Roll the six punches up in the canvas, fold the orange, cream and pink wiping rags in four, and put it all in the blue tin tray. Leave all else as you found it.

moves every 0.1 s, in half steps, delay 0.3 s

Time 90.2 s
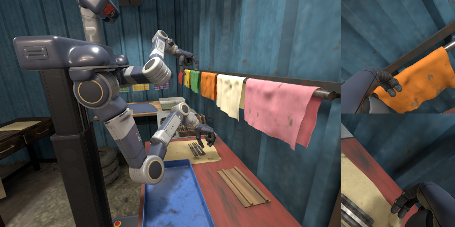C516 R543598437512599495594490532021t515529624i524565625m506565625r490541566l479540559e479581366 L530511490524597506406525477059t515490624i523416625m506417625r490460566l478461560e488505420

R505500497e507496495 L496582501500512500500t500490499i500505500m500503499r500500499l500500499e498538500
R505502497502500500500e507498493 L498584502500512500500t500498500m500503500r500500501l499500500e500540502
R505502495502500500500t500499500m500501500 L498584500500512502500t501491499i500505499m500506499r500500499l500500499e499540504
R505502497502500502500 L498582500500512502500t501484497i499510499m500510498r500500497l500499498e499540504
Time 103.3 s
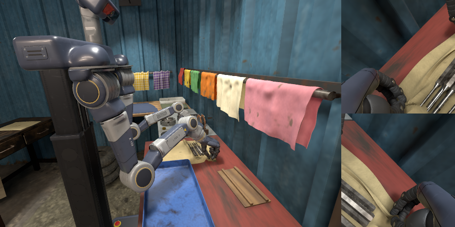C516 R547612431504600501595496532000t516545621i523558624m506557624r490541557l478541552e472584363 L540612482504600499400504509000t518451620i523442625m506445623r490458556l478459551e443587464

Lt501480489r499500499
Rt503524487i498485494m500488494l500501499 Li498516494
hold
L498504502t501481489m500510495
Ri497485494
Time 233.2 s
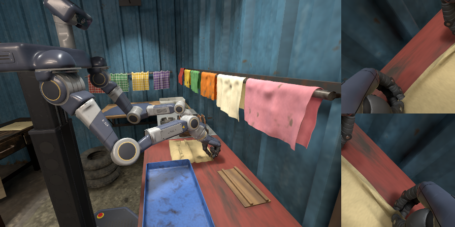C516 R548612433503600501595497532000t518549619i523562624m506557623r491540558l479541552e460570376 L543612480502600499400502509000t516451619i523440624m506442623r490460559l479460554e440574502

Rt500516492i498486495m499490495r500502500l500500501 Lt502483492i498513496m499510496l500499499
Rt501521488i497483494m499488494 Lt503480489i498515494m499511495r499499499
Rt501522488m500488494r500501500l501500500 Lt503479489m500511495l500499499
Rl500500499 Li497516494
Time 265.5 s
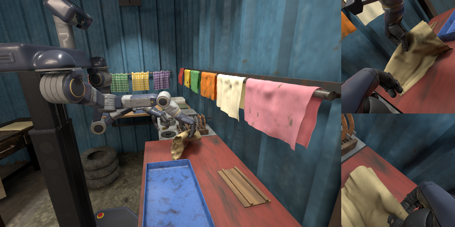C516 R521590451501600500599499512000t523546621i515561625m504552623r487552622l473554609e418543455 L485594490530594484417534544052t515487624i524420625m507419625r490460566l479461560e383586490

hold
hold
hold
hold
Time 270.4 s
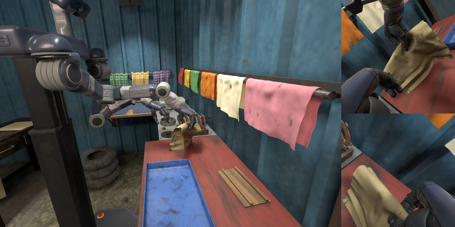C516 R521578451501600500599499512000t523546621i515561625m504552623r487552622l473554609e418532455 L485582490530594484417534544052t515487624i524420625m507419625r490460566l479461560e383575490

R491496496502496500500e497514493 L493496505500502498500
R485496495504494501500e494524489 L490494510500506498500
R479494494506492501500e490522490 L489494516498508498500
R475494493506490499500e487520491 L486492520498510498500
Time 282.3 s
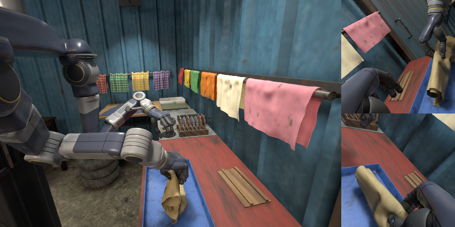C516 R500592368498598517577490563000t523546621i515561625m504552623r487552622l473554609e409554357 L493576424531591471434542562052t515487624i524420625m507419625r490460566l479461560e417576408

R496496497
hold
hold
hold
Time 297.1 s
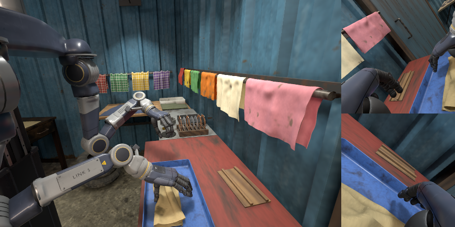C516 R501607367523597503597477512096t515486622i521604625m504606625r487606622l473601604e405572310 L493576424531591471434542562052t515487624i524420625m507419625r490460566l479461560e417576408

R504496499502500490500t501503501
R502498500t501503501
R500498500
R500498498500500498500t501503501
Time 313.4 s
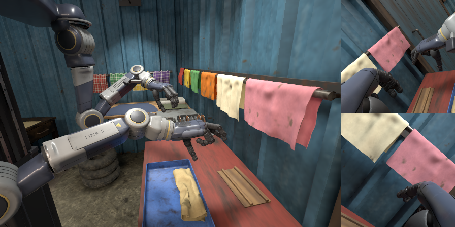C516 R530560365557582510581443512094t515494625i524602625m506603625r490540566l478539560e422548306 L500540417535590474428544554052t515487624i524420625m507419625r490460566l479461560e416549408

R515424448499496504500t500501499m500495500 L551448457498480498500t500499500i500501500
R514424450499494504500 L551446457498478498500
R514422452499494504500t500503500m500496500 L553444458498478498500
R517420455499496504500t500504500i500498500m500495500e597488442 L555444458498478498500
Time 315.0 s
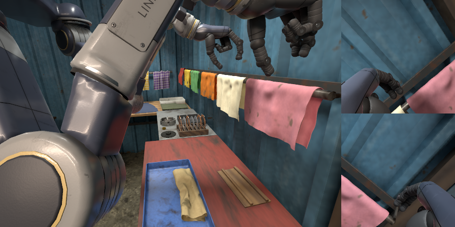C516 R559497329541590512587457523052t515512625i523581626m507579626r490540566l479539560e479523280 L552496385542591499409542503046t515484624i524422625m506422625r490460566l478461560e464527388

R518524512t500501500i500499500m500499500r501500500l500499500 L516524503
R503514507t500501500m500501500 L502514502
R497504504
Rr499500500 L498500502
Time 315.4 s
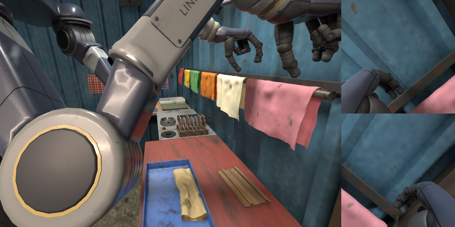C516 R570501332540591511588458524043t515518624i523576625m506575625r490540566l479539559e483519283 L564501384542591499409542502046t515483624i524422625m506422625r490460566l478461560e468523388

Rr499500500
Rl500501500
hold
L495498503
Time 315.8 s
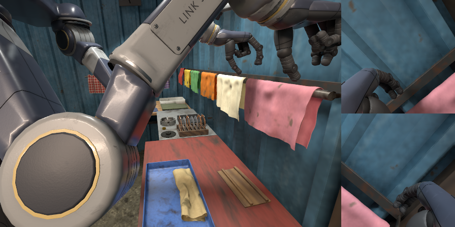C516 R570502332541591511587458523046t515516624i523577626m506577625r490540566l479538560e483520283 L564502384543590499410543502046t515483624i524422625m506422625r490460566l478461560e467524388

R495496503 L495498505
L494498507
hold
hold
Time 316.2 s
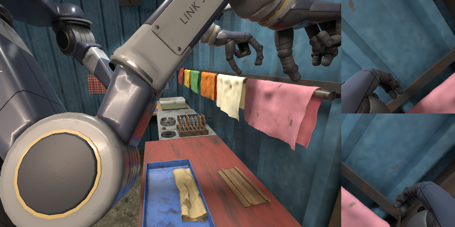C516 R571502332541591511587458523046t515516624i523577626m506577625r490540566l479539560e483520283 L564502384543590499410543502046t515483624i524422625m506422625r490460566l478461560e467524388

hold
R500502502 L500502500
R500506502i500499500m500499500 L502506500m500501500
R501512504e498502498 L502512502i500501500
R505518507t500501500i500498499e496504497 L504518503
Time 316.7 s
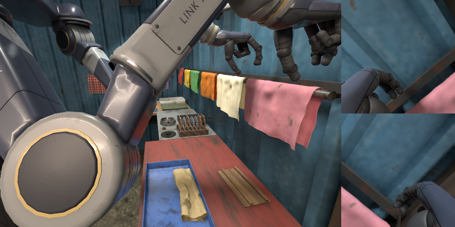C516 R570502333541591511587457523046t515516624i523577626m506577625r490540566l479539560e483520284 L564502385543590499410543502046t515483624i524422625m506422625r490460566l478461560e467524389

R507524507i500499500 L508524502t500494500i500503500m500503500r500500499l501500499
R509526508t500500501 L510528502t500498500i500502500m500501500r500499500
R509528508t500505500i500497500m500497500r500500499l500500499 L509528504t500493499i500503499m500504499r500500499
R509526508t500502500i500499500m500499500r501500500l501500500 L509526504t500501500i500501500m500501500r500500501
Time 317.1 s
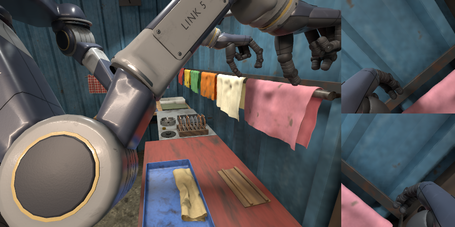C516 R572505333541590511587457523044t515517624i523576625m506576625r490540566l479539560e482521284 L566505384543590499410543502045t515483624i524423625m506423625r490460566l478461560e466526389

R507524507m500499500r501500500 L508524502m500499500
R505520505r500500501 L506522501m500499500l500500501
R503514505r499500500 L504514501m500499500
R499508504 L500508502
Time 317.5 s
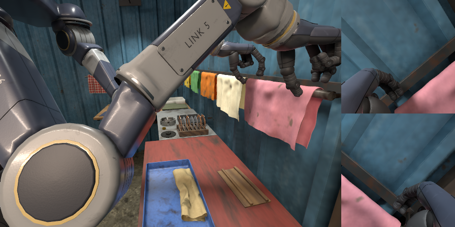C516 R574511334541591511587458523040t515520624i523574626m506575625r490540566l479539559e481523285 L568511385542591499409542502037t515478624i523426625m506426625r490460566l479461559e465527390

L498502502
hold
R498498502
hold
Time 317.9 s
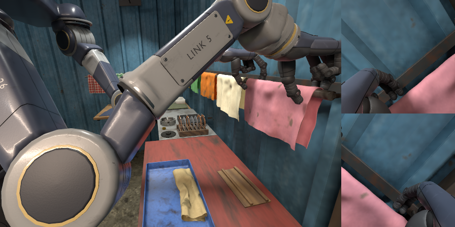C516 R575515335541591511587458523041t515519624i523575626m506575625r490540566l479539560e479525285 L570515385542591499409542502040t515481624i524426625m506425625r490460567l479461560e464528391

Rt500504500i500495500m500496500 Lt500496500i500504500m500504500
Rt500505500i500494500m500495500 Lt500495500i500505500m500505500
Ri500494500m500495500 Lt500495500i500505500
Rt500504500i500494500m500495500 Lt500496500i500505500m500505500
Rt500504500i500494500m500495500 Lt500496500i500505500m500505500
Rt500504500i500494500m500495500 Lt500496500i500505500m500505500
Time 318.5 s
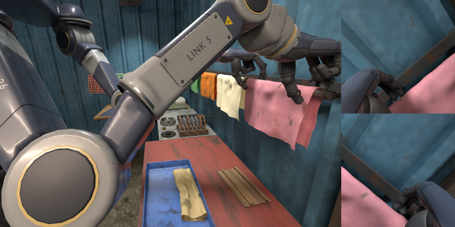C516 R576515335541591511587457523035t515522624i523571626m506572625r490540566l479539560e480525285 L570515385543590499410543502035t515478624i524429625m506428625r490460567l479461560e464528391

Rt500504500i500493500m500495500 Lt500496500i500505500m500505500
Rt500504500i500492499m500495500 Lt500496500i500505500m500505500
Rt500504500i500491499m500495500 Lt500496500i500506500m500505500
Rt500504500i500496499m500494500 Lt500496500i500507499m500505500
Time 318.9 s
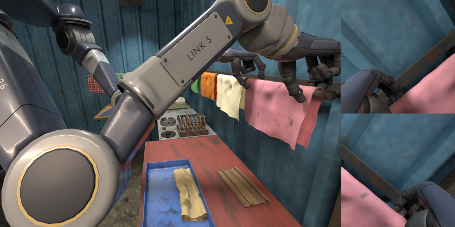C516 R576515335541590511587457523023t515527624i524565626m506565625r490540566l479539560e480525285 L570515385543590499410543502023t515473624i524434626m506435625r490460567l479461560e464528391

Rt500505500m500494500 Lt500495500i500508499m500506500
Rt500506500m500493499 Lt500494500i499504499m500506500
Rt499507499m500497498 Lt500493500m500505499
Rt500506498i499492498m500494497 Lt500492498i499508498m499506497r500500499l500500499
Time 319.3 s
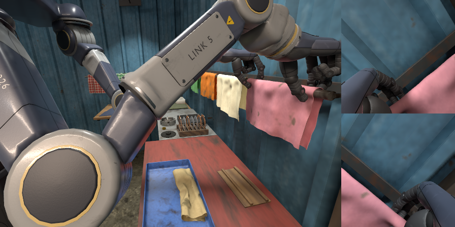C516 R576515335541590511587457523018t516530625i525563627m506561627r490540566l479539560e480524285 L570515385543590499410543502017t515470625i524437626m507438626r490460567l479461560e464528391

Rt500511496i498489497m500491496r500501498l500500498 Lt500487496i499512497m499509496r500500497l500500498
Rt501516495i498487496m499488495r500500497 Lt501483494i498514496m499511495l501500497
Rl501500497 Lr500500497
Rr500500497 Lr500500497l501499497
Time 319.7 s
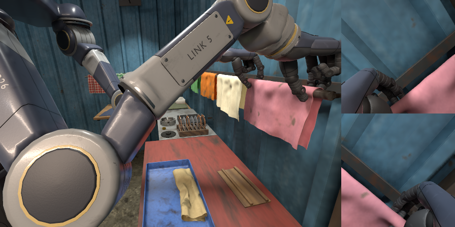C516 R576514335541590511587457523017t515531625i525564627m506562627r490540566l479539560e480525285 L570514385543590499410543502017t515469626i524436627m507439627r490460566l479461560e464528391

Rr500500497l501500497 Lr500500497
Lr500500497l500500498
Rr500500497l500500498 Lr500500497l500500498
Rl500500498 Ll500500498
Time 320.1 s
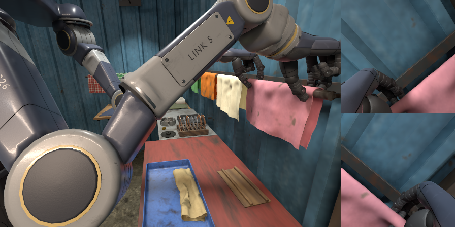C516 R576515335541590511587457523016t515531625i525562626m506561627r490540563l479539557e480525285 L570514385543590499410543502015t515469625i525438627m506440627r490460563l479461557e464528391

Rr500501497l500500498 Lr500499497l500499498
Rl500501498 Ll500499498
Rr500501498l500501498
Rr500501498 Lr500499499l500499499
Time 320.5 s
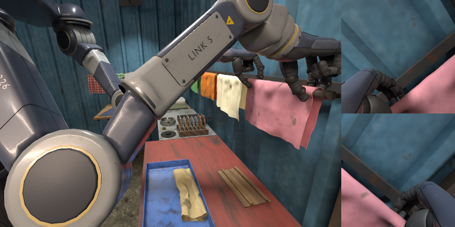C516 R576515335541590511587457523016t515531625i525562626m506561627r490540559l479540554e480525285 L570514385543590499410543502015t515469625i525438627m506440626r490460559l479460553e464528391

Rl500501499 Ll500499499
Rr500501499 Lr499499499
Rr500502499 Lr499499499
hold
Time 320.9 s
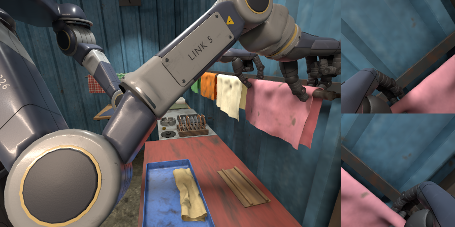C516 R576515335541590511587457523016t515531625i525562626m506561627r490541557l478541552e480525285 L570514385543590499410543502015t515469625i525438627m506440626r490459557l479459552e464528391

Lr500498499
L494500501
R494496501r499500500 L494498501
L494496501
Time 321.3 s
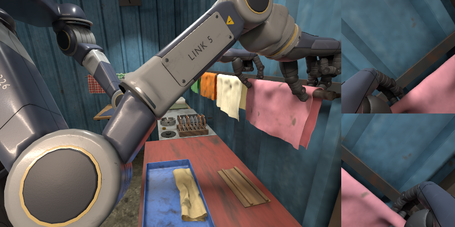C516 R576515335541590511587457523016t515531625i525562626m506561627r490543556l478541551e480525285 L570514385543590499410543502015t515469625i525438627m506440626r490458556l478459551e464528391

R492492500 L492494500
R492490500 L492492500
R490488500 L490490500
R488486500 L490488500
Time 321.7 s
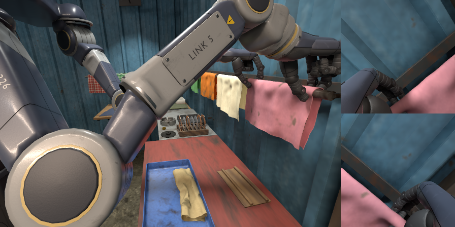C516 R576515335541591511587458523016t515531625i525562626m506561627r490543556l478541551e480524285 L570514385543590499410543502015t515469625i525438627m506440626r490457556l478459551e464528391

L488486500
R488484500 L488484500
R486482499 L488484500
R485480501 L486482499
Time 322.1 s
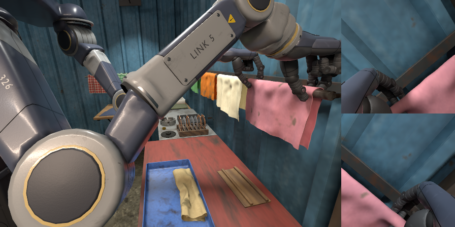C516 R576514335540591511588458523016t516531625i525562626m506561627r490543556l478541551e480524285 L570514385542591499409542502015t515469625i525438627m506440626r490457556l478459551e464528391

hold
R485482501 L486482499
hold
hold
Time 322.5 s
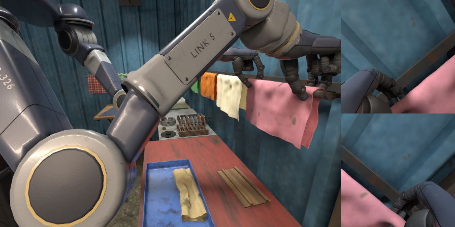C516 R576514335540591511588458523016t516530625i525562626m506561627r490543556l478541551e480524285 L570514385542591499409542502015t516469625i525438627m506440627r490457556l478459551e464528391

Rt500512496i498493498m500493497
Rm500495498 Lt500493498i499506498m500506498
Rt500506498 L505510503t500495499i499504499r500500501
Lt500494498i499505498m500505498
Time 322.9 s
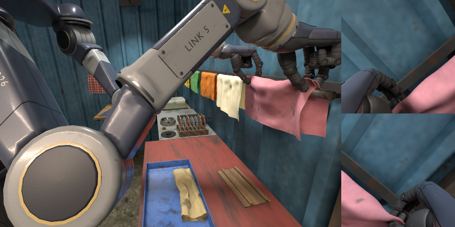C516 R574511335542590511587457523000t516540622i523554624m506555624r490543556l478541551e480524285 L568511385543590499410543502004t516462623i524443625m506442625r490457556l478459551e464527390

Ri500496499
Lt500493497m500505498r500500499
hold
Rt500507498m500497500
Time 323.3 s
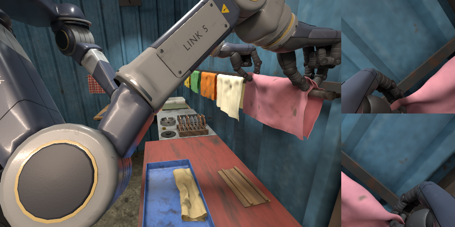C516 R574511335542590511587457523000t516540623i523554624m506553623r490543556l478541551e480523285 L568511385544590499410544502000t516459623i523445625m506445624r490457556l478459551e464527390

Lt500493498
hold
Rt500508497m500496499
Ri499495498
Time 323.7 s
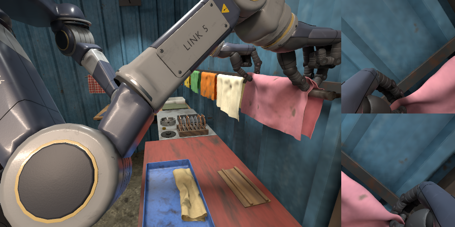C516 R574511335542590511587457523000t516540623i524554625m506553623r490543556l478541551e481523285 L568511385543590499410544502000t516459622i523445625m507445624r490457556l478459551e465527390

hold
hold
hold
hold
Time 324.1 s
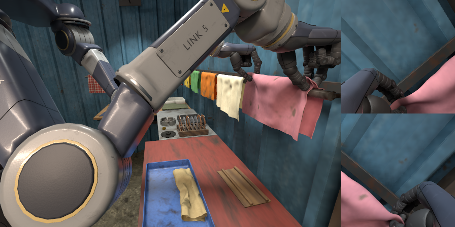C516 R574511335542590511587457523000t516540623i524554625m506553623r490543556l478541551e481523285 L568511385543590499410543502000t516459623i523445625m507445624r490457556l478459551e465527390

hold
hold
hold
R500508502 L500508502
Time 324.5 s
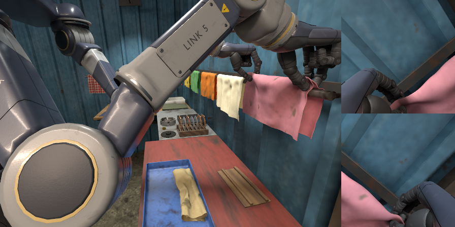C516 R574510335542590511587457523000t516540623i524554625m506552623r490543556l478541551e481523285 L568511385543590499410543502000t516459623i523445625m507445624r490457556l478459551e465527390

R500506502 L500506502
hold
R498504502 L498504502
hold
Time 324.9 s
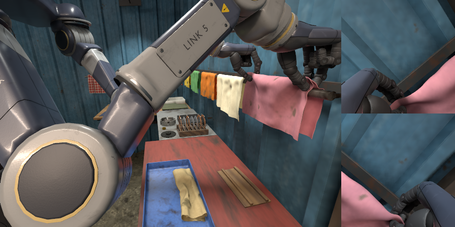C516 R574510335542590511587457523000t516540623i524554625m506552623r490543556l478541551e481523285 L568511385543590499410543502000t516459623i523445625m507445624r490457556l478459551e465527390

R498502502 L498502502
hold
R496500501 L496500501
hold
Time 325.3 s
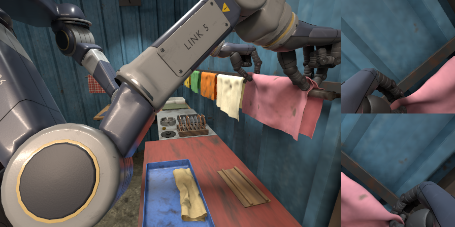C516 R574510335542590511587457523000t516540623i524554624m506552623r490543556l478541551e481523285 L568511385543590499410543502000t516459623i523445625m507445624r490457556l478459551e465527390

R496498501 L496498501
Lm499505498
R496496501 L496496501
R495496503 L496496501
R495494503 L496496501
R496494501 L496494501
